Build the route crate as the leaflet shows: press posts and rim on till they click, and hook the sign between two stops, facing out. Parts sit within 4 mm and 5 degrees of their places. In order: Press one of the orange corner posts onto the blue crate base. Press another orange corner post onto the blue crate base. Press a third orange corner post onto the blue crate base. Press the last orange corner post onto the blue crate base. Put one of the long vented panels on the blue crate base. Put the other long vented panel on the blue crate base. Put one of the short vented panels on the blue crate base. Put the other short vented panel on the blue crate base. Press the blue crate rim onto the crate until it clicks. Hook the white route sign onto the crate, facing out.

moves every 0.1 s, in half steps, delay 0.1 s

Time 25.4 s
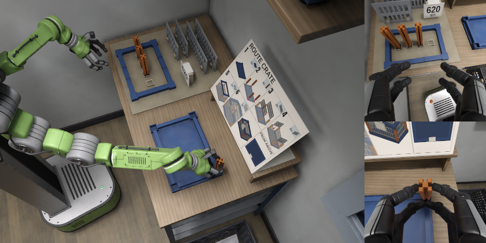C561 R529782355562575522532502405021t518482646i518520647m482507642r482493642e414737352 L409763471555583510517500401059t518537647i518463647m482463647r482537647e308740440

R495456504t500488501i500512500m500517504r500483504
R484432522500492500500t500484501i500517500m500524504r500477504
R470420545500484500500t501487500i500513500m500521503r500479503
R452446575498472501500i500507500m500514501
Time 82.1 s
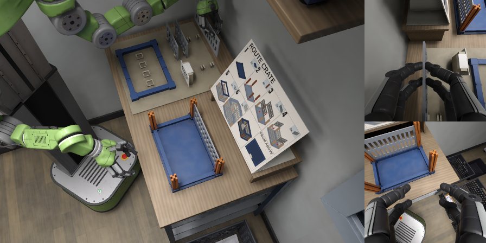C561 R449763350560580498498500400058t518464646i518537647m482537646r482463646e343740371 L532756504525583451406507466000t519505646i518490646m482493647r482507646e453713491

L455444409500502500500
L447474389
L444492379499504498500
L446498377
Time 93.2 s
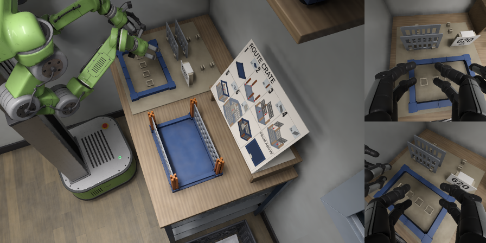C561 R459762484532580551585500447058t518464646i518537647m482537646r482463646e387740403 L444763515558580513523500403035t518525646i518474646m482475646r482525646e336738492

hold
hold
R502500501500498500500 B500500500
R510500512498490501500t500506500i500494500m500494500r500506500e517506516
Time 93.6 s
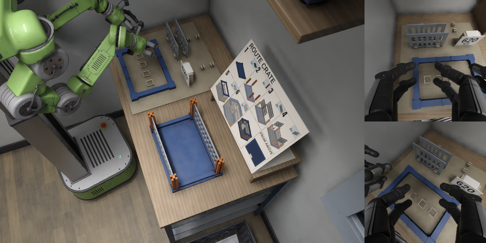C561 R457762487530580552586500450058t518464646i518537647m482537646r482463646e387740404 L441763518558580515525500403035t518525646i518474646m482475646r482525646e334738492

R521500527498480499500t500511500i500488500m500489500r500511500
R539502551496466499500t500507499i500489498m500489498r500511498
R555504571494454500500t501500500i500499500m500499500r500501500
R564504579493446498500t500502501i500498501m500498501r500502501
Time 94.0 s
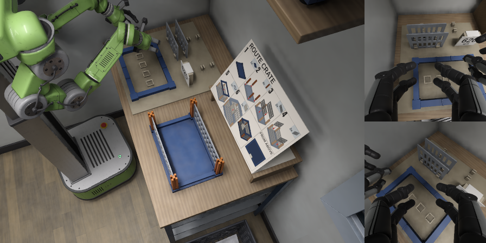C561 R462763493522581554593499463040t518472646i518528646m482528646r482472646e395740411 L441763517558580515525500403035t518525646i518474646m482475646r482525646e334739492

R566504578493444498500t500509499i500488498m500488498r500512498
R564502579493444498500t500522493i500469489m500470489r500530489
R562504579493446498500t500502500i500497500m500497500r500503500
R555520571495452497500t500492502i500511503m500510503r500489503
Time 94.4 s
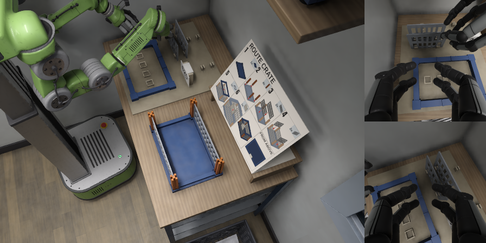C561 R475765511500585553600497504017t518482644i518515643m482515643r482485643e418733430 L442763518558580515525500403035t518525646i518474646m482475646r482525646e334739492

R545536557497460497500m500516506r500484506
R525540534497476497500t500495501
R508532512499490498500
R500518500
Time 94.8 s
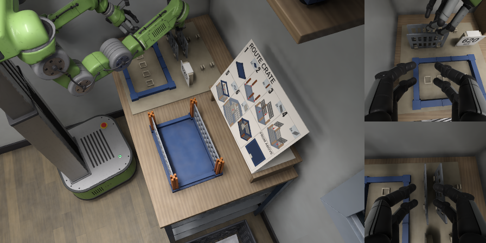C561 R485771523485587548594498534034t518475646i518525646m482524647r482476647e435725444 L442763518558580515525500403035t518525646i518474646m482475646r482525646e334739492

hold
R498500499
hold
hold
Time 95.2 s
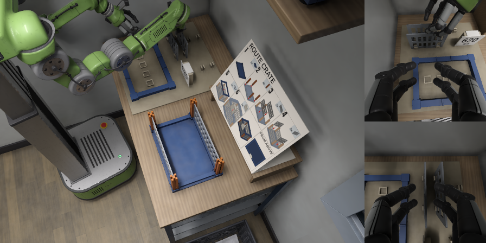C561 R485774524485586548594497535035t518474646i518525646m482525647r482475647e435726445 L441763517558580515525500403035t518525646i518474646m482475646r482525646e334739492

hold
R499516498t500504500i500496500m500494500r500506500
R497534497499502498500
R497544497t500504500i500496500m500494499
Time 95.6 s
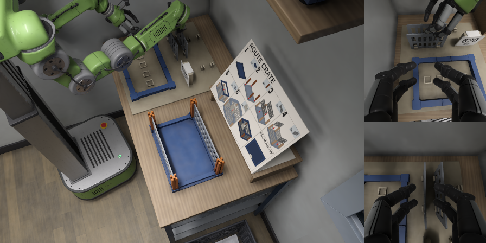C561 R485774524485586548594497534035t518474646i518525646m482525647r482475647e435726445 L442763518558580515525500403035t518525646i518474646m482475646r482525646e334739492

R498544499t500504500i500496500m500494499r500506499
R498536499t500504500i500496500m500495500r500506500
R498524499t500504500i500496500m500496500r500505500
R498512499t500504500i500496500m500496500r500505500
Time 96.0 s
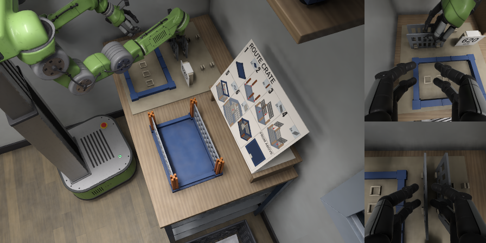C561 R485784524486587548594497534024t518480646i518520646m482517646r482483647e434730444 L442763518558580515525500403035t518525646i518474646m482475646r482525646e334739492

Rt500504500i500496500m500495500r500505500
Rt500504500i500496500r500505500
Rt500504500i500496500m500495500r500505500
Rt500504500i500496500m500495500r500505500
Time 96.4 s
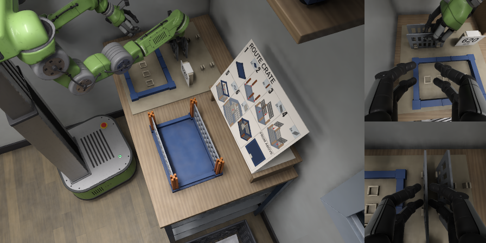C561 R485786524486587548594497534013t518486646i518515646m482511647r482489647e434731444 L442763518558580515525500403035t518525646i518474646m482475646r482525646e334739492

R499500498t500504500i500496500m500495500r500505500
Rt500504500i500496500m500500499r500501499
Rt500504500i500495500m500500499r500500499
Rt500504500i500500501
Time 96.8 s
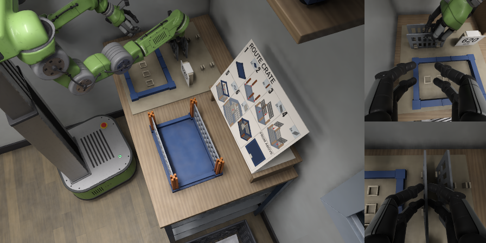C561 R485786524486587548594497534004t518491646i518511647m482509647r482492648e434731444 L442763518558580515525500403035t518525646i518474646m482475646r482525646e334739492

Rt500503499i500495498m500494498r500507497
Rt500509495i500484492m500483493r500518492
Rt500516490i500473484m500473485r500527485
Rt500518489i500472483m500472483r500529483
Rt500517490
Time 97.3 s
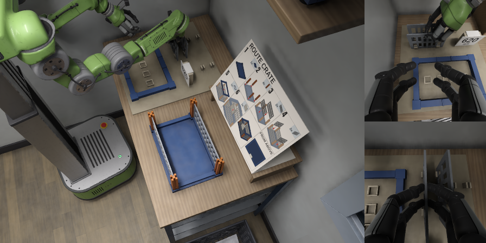C561 R485787524486587548594497534000t518494645i518509646m482508646r482493646e434731444 L442763518558580515525500403035t518525646i518474646m482475646r482525646e334739492

R498494499i500473484m500473484
R499476498
R500452500
R500416500e504474501
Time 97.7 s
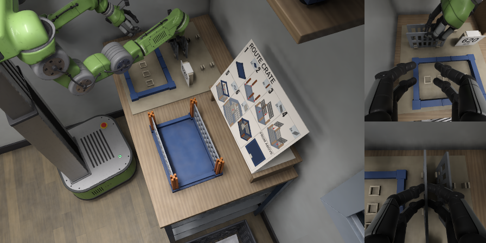C561 R485783524486587548594497534000t518494645i518509646m482508646r482493646e434730444 L442763518558580515525500403035t518525646i518474646m482475646r482525646e334739492

R498386499e508464506
R498370499
R500372492501502502500
R503396461501510502500
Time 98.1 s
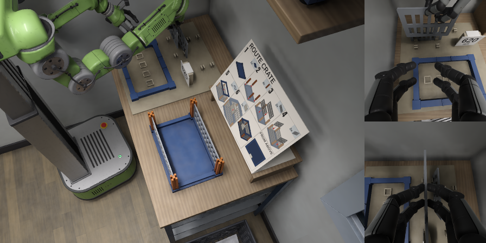C561 R485759524487587548594496533000t518494645i518509646m482508646r482494646e435723445 L442763518558580515525500403035t518525646i518474646m482475646r482525646e334738492

R508422424500518500500
R511460392498524501500
R513486373499530502500
R514498368499532502500e466524429
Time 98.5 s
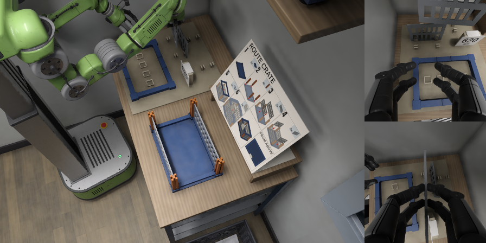C561 R487746506494587550598496518000t518494645i518509646m482508646r482494646e432718437 L442763518558580515525500403035t518525646i518474646m482475646r482525646e334738492

R514500368499532502500
R515502370497532503500
R515500372496532501500
R513500373498532501500
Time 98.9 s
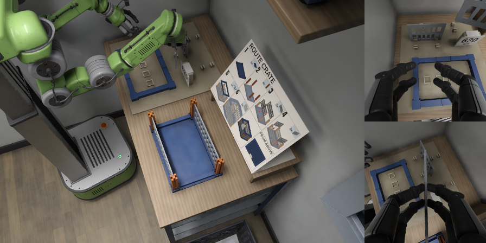C561 R491746478506587549600497494000t518494645i518509646m482508646r482494646e423723422 L442763517558580515525500403035t518525646i518474646m482475646r482525646e334739492

R513500371498532501500
R515500370496532501500
R515500370496532501500
R515502372498534501500
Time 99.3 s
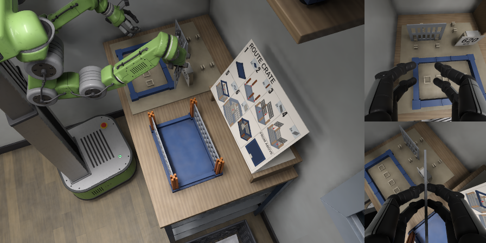C561 R495746450517587546595497470000t518494645i518509646m482508646r482494646e417726412 L442763518558580515525500403035t518525646i518474646m482475646r482525646e334739492

R515502372498534501500
R513500373498532501500
R513500373498532501500
R513498373498534501500
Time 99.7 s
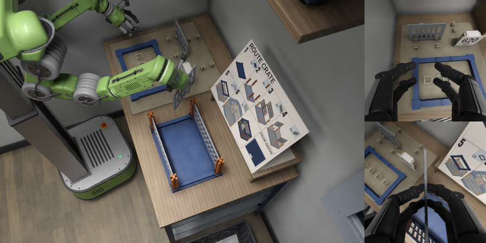C561 R499746422527587540585497448000t518494645i518509646m482508646r482494646e414728406 L442763518558580515525500403035t518525646i518474646m482475646r482525646e334739492

R515498370496534501500
R515500372496534501500
R514500374498534501500
R513500373498534499500
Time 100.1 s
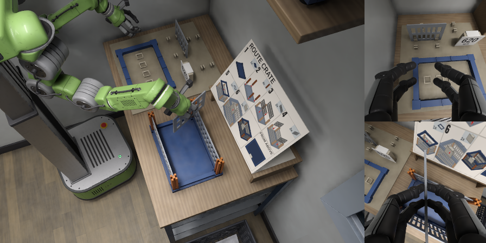C561 R503747394535588532570498429000t518494645i518509646m482508646r482494646e416726399 L442763517558580515525500403035t518525646i518474646m482475646r482525646e334739492

R515500372498534499500
R516498374498534499500
R514498376496534499500
R514502387496530499500
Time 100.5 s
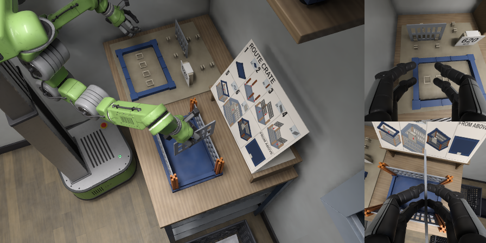C561 R507747367542588522551497414000t518494645i518509646m482508646r482494646e420724391 L442763517558580515525500403035t518525646i518474646m482475646r482525646e334739492

R512506402498526499500
R505512436498518499500
R500516466498512499500
R498510488
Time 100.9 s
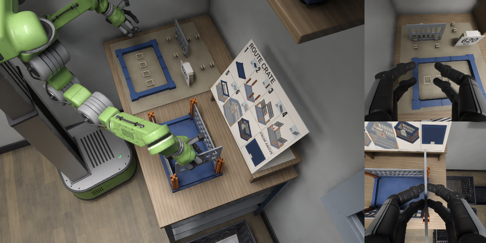C561 R510749349544589514536497407000t518494645i518509646m482508646r482494646e425723383 L442763517558580515525500403035t518525646i518474646m482475646r482525646e334739492

hold
R498498501
hold
hold
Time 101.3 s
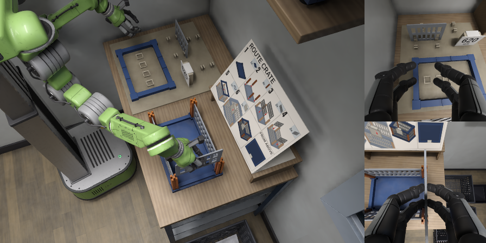C561 R510750348545588513535496406000t518494645i518509646m482508646r482494646e425724383 L442763518558580515525500403035t518525646i518474646m482475646r482525646e334739492

hold
R496496501
R495496504
hold
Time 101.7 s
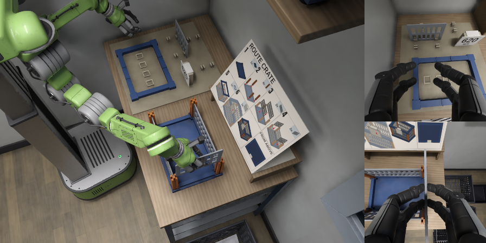C561 R510750348545588513535496406000t518494645i518509646m482508646r482494646e425724383 L442763517558580515525500403035t518525646i518474646m482475646r482525646e334739492

hold
hold
R494496500
R492498500501500502500
R494502500
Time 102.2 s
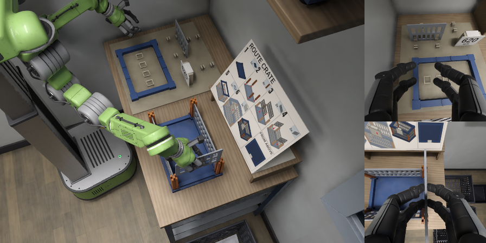C561 R509750348545588513535496406000t518494645i518509646m482508646r482494646e424724383 L442763517558580515525500403035t518525646i518474646m482475646r482525646e334739492

R498506501
R501510502
R501508502
R501506502
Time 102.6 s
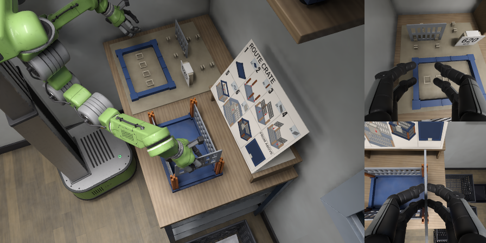C561 R509752348544589513535497406000t518494645i518509646m482508646r482494646e424725383 L442763517558580515525500403035t518525646i518474646m482475646r482525646e334739492

R501502502
R498502501501500498500
R494506500502500493500
R491512499
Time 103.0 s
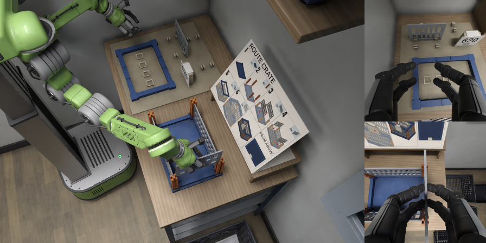C561 R510753348544589513535497406000t518494645i518509646m482508646r482494646e424725383 L442763517558580515525500403035t518525646i518474646m482475646r482525646e334739492

R491514499501500496500
R494508500t500516491m500472483r500527484
hold
R496498501
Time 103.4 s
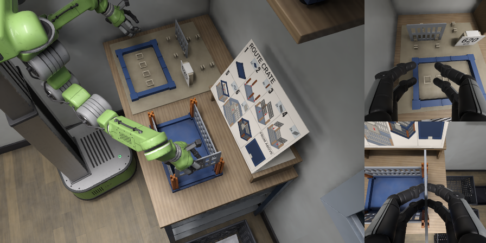C561 R509756348547587514535496406000t518494645i518509646m482508646r482493646e422728384 L442763517558580515525500403035t518525646i518474646m482475646r482525646e334739492

hold
R496500501
R498514501
R498532501
R496550501
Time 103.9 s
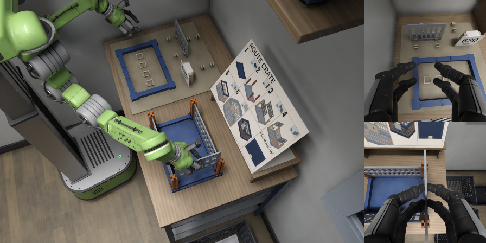C561 R509757348547587514535496406000t518494645i518508646m482508646r482493646e422729384 L442763517558580515525500403035t518525646i518474646m482475646r482525646e334739492

R496564501
R496572501
R496570501
R496560501
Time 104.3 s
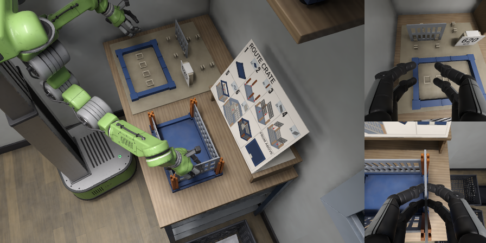C561 R509771348547587514535497406000t518494645i518508646m482508646r482493646e420734385 L442763517558580515525500403035t518525646i518474646m482475646r482525646e334739492

R496548501
R496530501
R496516501
hold
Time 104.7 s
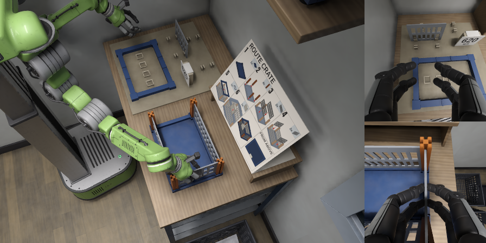C561 R508782348547587514535497406000t518494645i518509646m482508646r482493646e419739386 L442763517558580515525500403035t518525646i518474646m482475646r482525646e334739492

R496500501
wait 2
R498498501t500508496i500486493m500485493r500515493
R498496501t499500500i500499500m500499500r500501500
Rt500499500i500501500m500501500r500499500
Rt500499500i500501500m500501500r500499500
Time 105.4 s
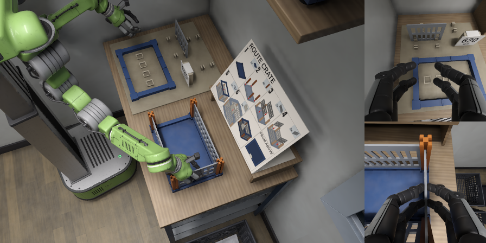C561 R508783348547587514535496406000t518494645i518509646m482508646r482493646e419739386 L442763517558580515525500403035t518525646i518474646m482475646r482525646e334739492

Rt500499499i500502499m500501499r500499499
R498494501t500498499i500502499m500502499r500498499
R498476501t500491500i500509500m500509500r500489500
R497452503t500485501i500514501m500515500r500485500
R496420516499498498500t500486501m500513501r500486500
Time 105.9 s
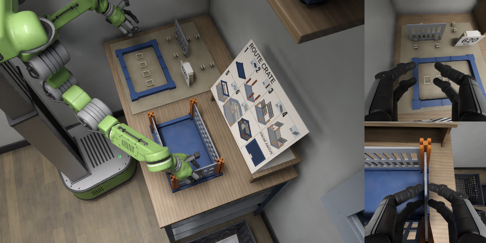C561 R508781348547587514535496406009t518489645i518514645m482512646r482488646e419738386 L442763517558580515525500403035t518525646i518474646m482475646r482525646e334739492

R495402533499492498500
R493428573502482499500
R490470612502472499500e484500536
R489494629502468499500e477512542
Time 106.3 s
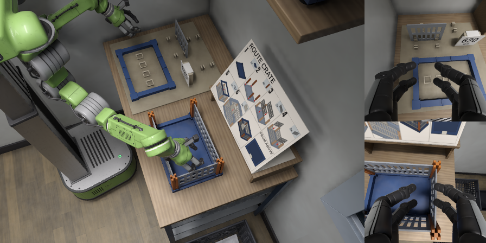C561 R507764359547586518543496410035t518475646i518525647m482525647r482475646e418733389 L442763517558580515525500403035t518525646i518474646m482475646r482525646e334739492

R490498633504466499500e479508540
R490498633504466499500e480504537
R488500631504466499500e483506532
R488500633504466499500e486506529
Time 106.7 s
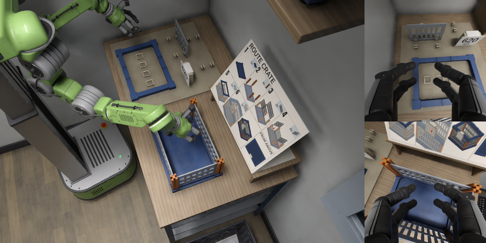C561 R506764388542586529563496423035t518475646i518526647m482525647r482474646e413735398 L442763518558580515525500403035t518525646i518474646m482475646r482525646e334739492

R490500633502466499500e492504528
R490500633502466499500e495502525
R490500633504466501500e501502523
R488500633504466501500e505502524
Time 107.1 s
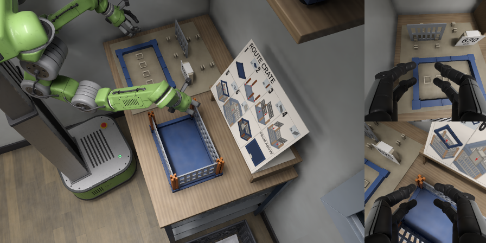C561 R503764417534585539580496440035t518475646i518526647m482525647r482474646e410736404 L442763517558580515525500403035t518525646i518474646m482475646r482525646e335739492

R488500633504466499500e510500524
R490500633504468499500e516500524
R490500633504468499500e525502528 Le500500500
R488500633504466499500
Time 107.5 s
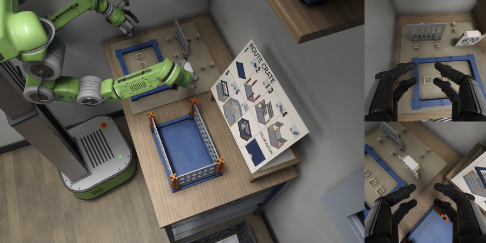C561 R501764445524585547592496461035t518475646i518526647m482525647r482474646e413736409 L442763518558580515525500403035t518525646i518474646m482475646r482525646e335739492

R488500633503466497500
R490498633503468497500
R490500633502468499500
R488500633502468499500
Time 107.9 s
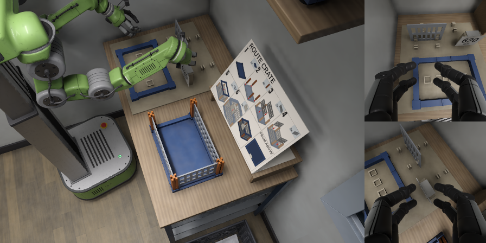C561 R499765474512584553599496484035t518475646i518526647m482525647r482474646e420735417 L442763518558580515525500403035t518525646i518474646m482475646r482525646e334739492

R488500633503466497500
R490498633503466497500
R490498633504468499500
R490500633504468499500
